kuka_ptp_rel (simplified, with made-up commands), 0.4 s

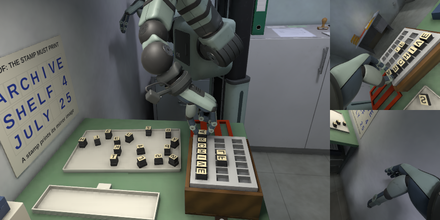R joints 170 41 89 142 80 -41 14, 282 -139 251, 0 0 -100, 100 0 0, 81, tips 13 -10 103, 18 89 104, 3 90 105, -11 90 102. L joints 145 -5 -42 113 17 -56 98, 299 477 104, -3 0 -100, 85 -52 -3, 6, tips 13 -26 104, 14 -53 105, 6 -37 53, -8 -36 47. Torso joints 605. Base. Camera 547 906 425, -30 -83 -47, -93 37 -5

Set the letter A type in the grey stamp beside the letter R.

R: PTP_REL {A1 0.00, A2 0.00, A3 0.01, A4 0.04, A5 -0.02, A6 0.00, A7 0.05}
L: PTP_REL {A1 0.23, A2 -0.23, A3 -0.22, A4 -0.01, A5 0.10, A6 -0.15, A7 -0.24}
L: GRIP(0.0)
L: SET_index({index_x 0.3, index_y 1.7, index_z 0.0})
